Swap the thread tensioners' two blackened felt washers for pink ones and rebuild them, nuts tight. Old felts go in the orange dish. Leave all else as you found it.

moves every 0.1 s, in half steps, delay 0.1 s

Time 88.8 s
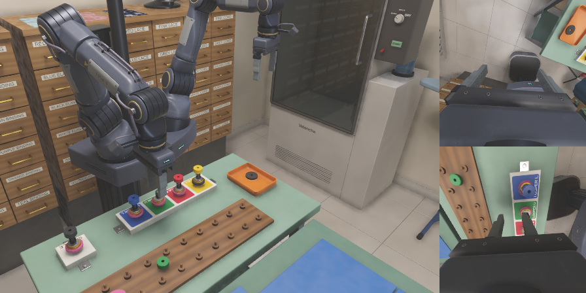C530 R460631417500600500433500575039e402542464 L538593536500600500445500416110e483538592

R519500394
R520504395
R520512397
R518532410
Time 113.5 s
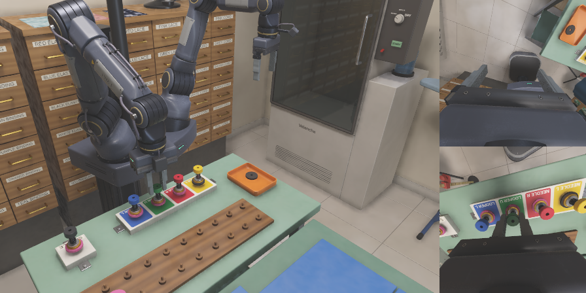C530 R457640431500600500588500547027e406538472 L538593536500600500445500416110e483538592

R501498498500606500500e520496513
R500498500500606500500
R500498500500606500500
R498498499499608502500
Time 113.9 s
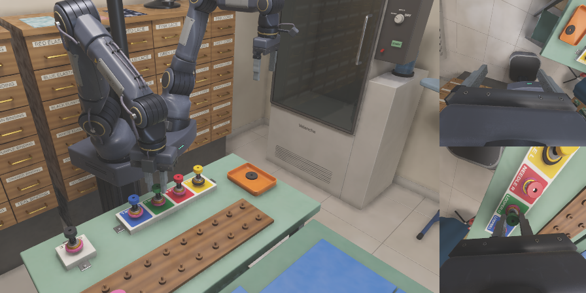C530 R457640431500600500596500471027e409538475 L538593536500600500445500416110e483538592

R498498499499608502500
R498498499500608500500
R498498499500606500500
R498498499500608500500
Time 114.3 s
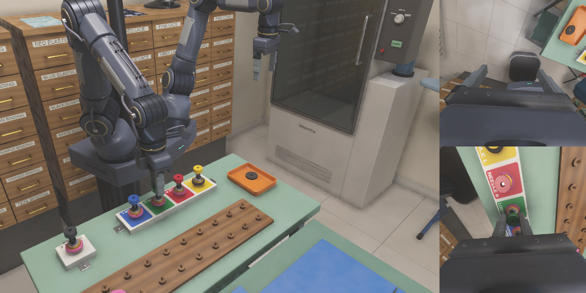C530 R457640431500600500546500411027e412537478 L538593536500600500445500416110e483538592

R497498501500606500500
R497498501500606500500
R497498501502606501500e546504534
R497498501502600501500e570508549
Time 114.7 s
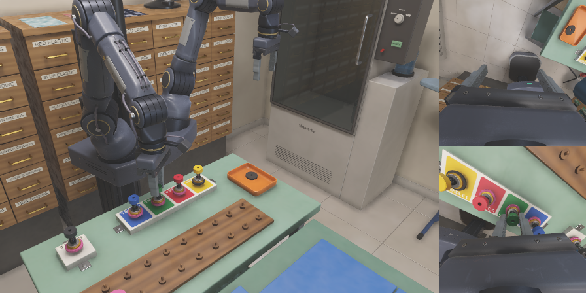C530 R457640431500600500468500405027e417537482 L538593536500600500445500416110e483538592

R497498501500562500500
R499498502499522502500
hold
hold
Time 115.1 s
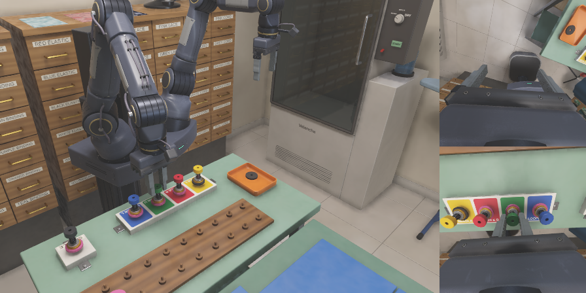C530 R457640431500600500428500431027e426538489 L538593536500600500445500416110e483538592

R499498502500500500510
hold
hold
hold
R497498501500492500500e507502503
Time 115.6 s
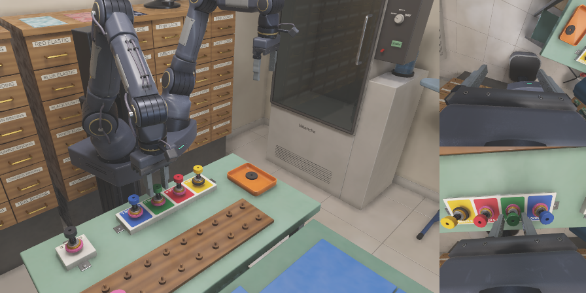C530 R457640431500600500427500431037e427538489 L538593536500600500445500416110e483538592

R497498501500456500500e504500502
R497500501500416500500
R497500501500396500500
R497498501500394500500e450496465
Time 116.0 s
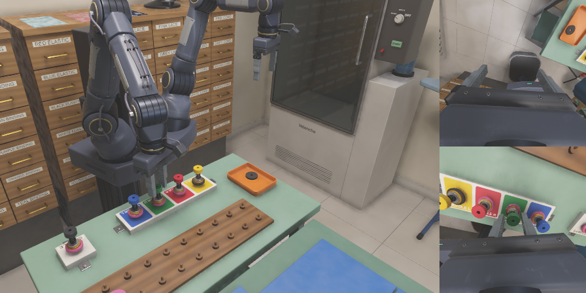C530 R457640431500600500462500407037e425538488 L538594536500600500445500416110e483538592

R497498501500394500500
R497498501500394500500
R499498502500392500500
R499498502500392500500
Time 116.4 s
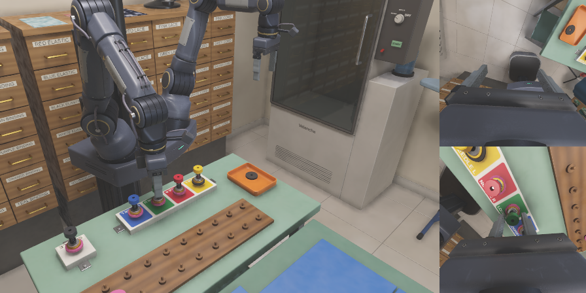C530 R457640431500600500540500408037e416537481 L538593536500600500445500416110e483538592

R497498501500394500500
R497500501500396500500
R499500502500394500500
R499498502500394500500
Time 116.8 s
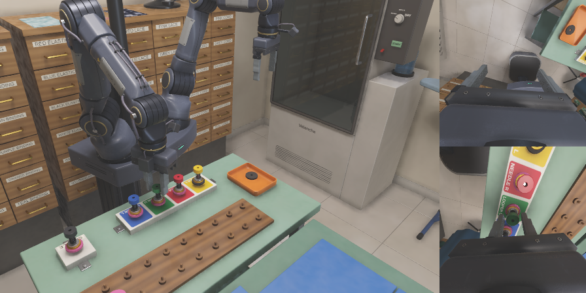C530 R457640431500600500594500465037e411538477 L538593536500600500445500416110e483538592

R499498502500394500500
R499498502500396500500
R497498501500396500500
R498500499500394500500
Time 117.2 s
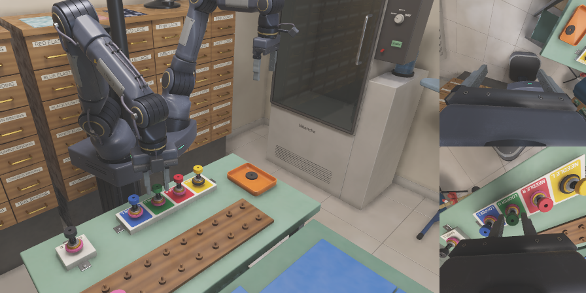C530 R457640431500600500590500543037e407538474 L538593536500600500445500416110e483538592

R500500500502394501500
R499498502500392500500
R499498502500392500500
R497498501500394500500
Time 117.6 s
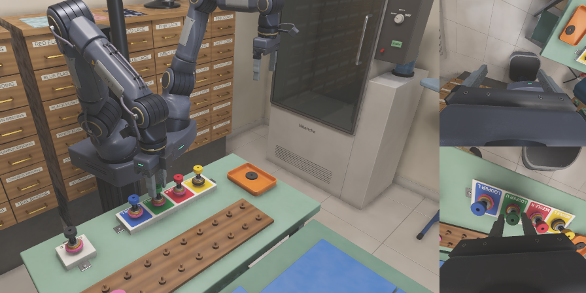C530 R457640431500600500533500594037e405539472 L538593536500600500445500416110e483538592

R499498502500392500500
R499500502500394500500
R499500502500392500500
R497498501500394500500
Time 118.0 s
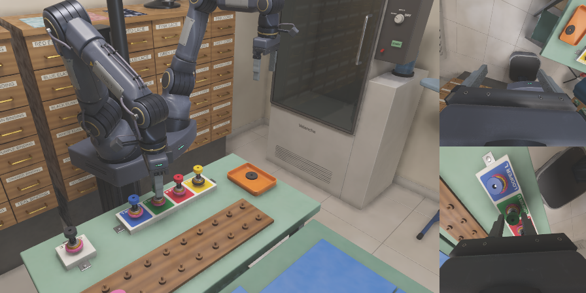C530 R457640431500600500454500589037e404539470 L538593536500600500445500416110e483538592

R497498501500396500500
R499498502500394500500
R499498502500394500500
R497498501500392500500
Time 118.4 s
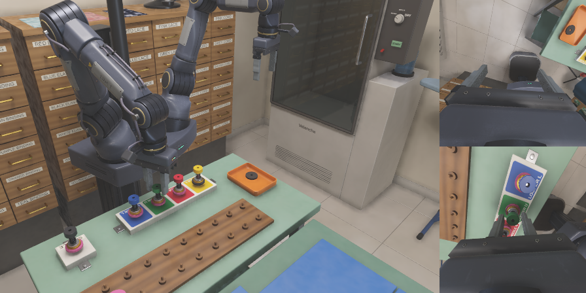C530 R457640431500600500404500530037e402540469 L538593536500600500445500416110e483538592

R497500501501394498500
R499500502501392498500e501500498
R499498502500394500500
R499498502498400499500
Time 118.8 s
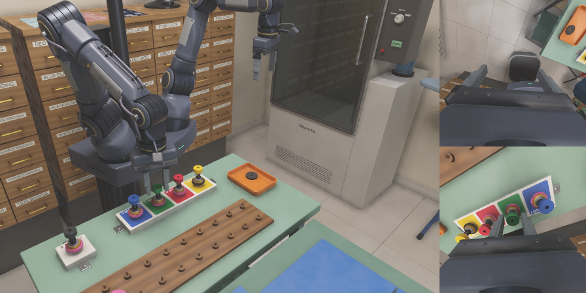C530 R457640431500600500412500453037e401540468 L538593536500600500445500416110e483538592

R498498499500436500500
R499498502500478500500
hold
R499500502500500500463
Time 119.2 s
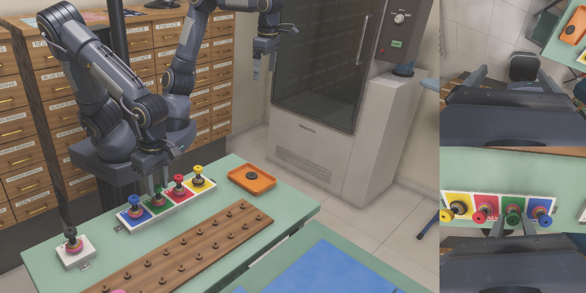C530 R457640431500600500436500423037e401540467 L538593536500600500445500416110e483538592

hold
R497498501
R497498501
hold
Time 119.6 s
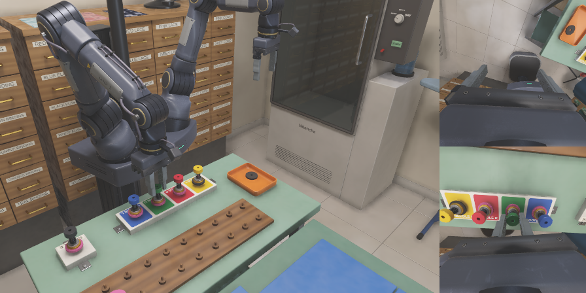C530 R457640431500600500436500423027e401540467 L538593536500600500445500416110e483538592

hold
R499498502500508500500
R499498502500546500500
R499498502500584500500
R499498502500602500500
